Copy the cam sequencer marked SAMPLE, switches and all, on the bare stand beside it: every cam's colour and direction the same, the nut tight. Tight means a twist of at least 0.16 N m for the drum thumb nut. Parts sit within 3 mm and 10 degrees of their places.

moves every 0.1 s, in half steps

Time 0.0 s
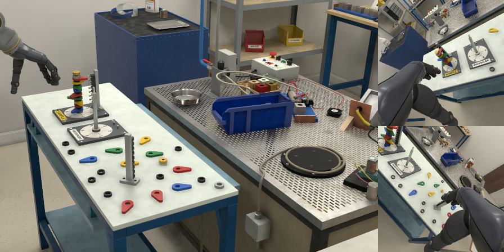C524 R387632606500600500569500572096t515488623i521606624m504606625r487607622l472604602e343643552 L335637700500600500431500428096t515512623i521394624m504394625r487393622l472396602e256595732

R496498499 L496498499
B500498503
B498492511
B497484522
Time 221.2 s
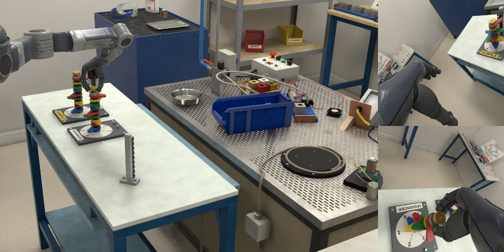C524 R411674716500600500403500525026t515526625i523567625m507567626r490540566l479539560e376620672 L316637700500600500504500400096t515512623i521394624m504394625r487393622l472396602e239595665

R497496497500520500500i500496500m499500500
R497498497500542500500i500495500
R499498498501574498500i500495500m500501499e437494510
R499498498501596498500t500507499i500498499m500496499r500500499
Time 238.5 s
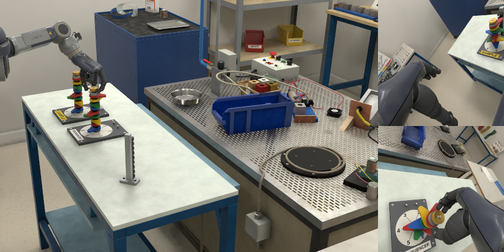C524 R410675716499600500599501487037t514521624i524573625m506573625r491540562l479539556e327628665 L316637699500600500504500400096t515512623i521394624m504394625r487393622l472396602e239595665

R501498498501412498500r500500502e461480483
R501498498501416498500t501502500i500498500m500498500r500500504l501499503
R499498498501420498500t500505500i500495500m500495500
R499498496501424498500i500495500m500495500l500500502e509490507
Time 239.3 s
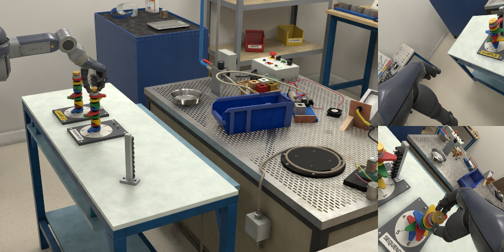C524 R411675716500600500571500570025t515527624i524568626m506566626r491540566l479539560e324625663 L316637700500600500504500400096t515512623i521394624m504394625r487393622l472396602e239595665

R497498497500528500500t501505499i500495499m500497499r500500499l500500499
R497500497500552500500t502514496i499490498m500493497r500500497l500500497
R497500497500572500500t502522493i498487496m500489494l501500497
R497498497500582500500r500500497
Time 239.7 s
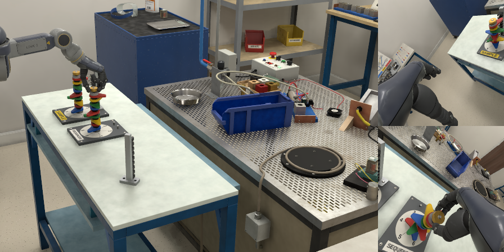C524 R411675716500600500591500541022t515529624i524566625m506565626r491540564l479539558e322629662 L316637700500600500504500400096t515512623i521394624m504394625r487393622l472396602e239595665

R499498498500580500500t502521493i498487496m500488495r500500497l501501497
R499498496501552498500m499487495
R499498496499520498500t505517495i499489498m499488496r500500497
Rt506516496i498491498m499490496r499500497l500500498
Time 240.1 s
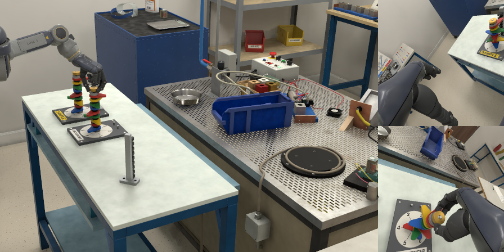C524 R411675717501600500600499503021t512529624i524565625m506565626r491540561l479540555e325632663 L316637700500600500504500400096t515512623i521394624m504394625r487393622l472396602e239595665

Rt507518495i498490498m500489496l500500498
R499498496499506502500t507522493i497488496m500487495r500501497l500500498
R499498498501532502500r500501498l500501498
R498498499502558501500m499489496e538492521
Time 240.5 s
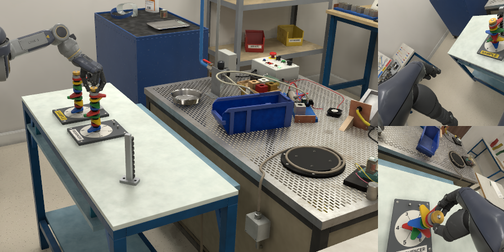C524 R411675716499600500600501493021t513529624i524566626m507563625r490540558l479540552e327632664 L316637699500600500504500400096t515512623i521394624m504394625r487393622l472396602e239595665

R498498499500570500500r500501499
R498498499500570500500
R500498500500544500500t511521493r500501499l500501499
R499496498500516500500
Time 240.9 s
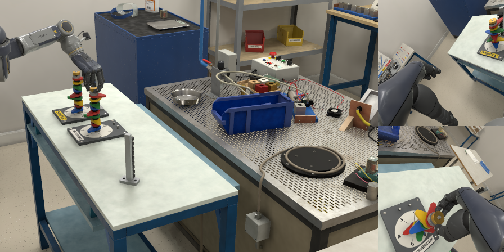C524 R411675716500600500587500451019t508529623i524565625m506563625r490541557l478541551e337630668 L316637700500600500504500400096t515512623i521394624m504394625r487393622l472396602e239595665

R499496498t515522493r499502499
hold
R501498502t510516495i498490497m500495498
Rt502505499i500496499m500500499r500499500
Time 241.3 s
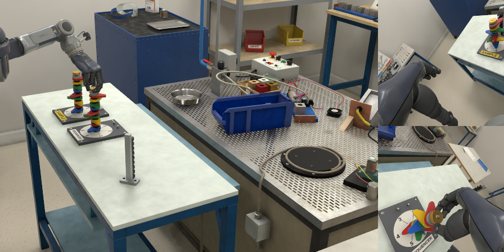C524 R410675716500600500586500449018t512530624i524566625m506559624r490543556l478542551e337630668 L316636699500600500504500400096t515512623i521394624m504394625r487393622l472396602e239595665

R503500505t498499500i500501500m500502501r501499500
Rt499498500i500502500m500504501
R501496502t500497500i500503500m500505501
R499490502t501496500i500504500m500505500
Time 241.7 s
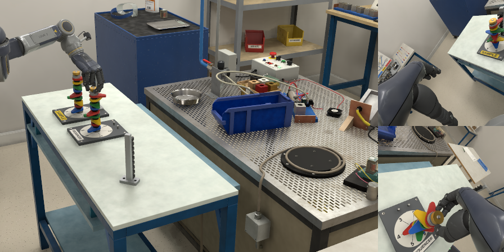C524 R411674716500600500586500449024t509527624i524568625m505564625r491542556l478542551e337630668 L316637700500600500504500400096t515512623i521394624m504394625r487393622l472396602e239595665

R501482498t503491500i500507500m501511499r499499502l500498504
R504468485500498500500t504493501i500505500m501511500r499499506l500499503e493482502
R511458468500496500500t504495501m501507500r500499505l501498506
R520466451500496500500l500499502
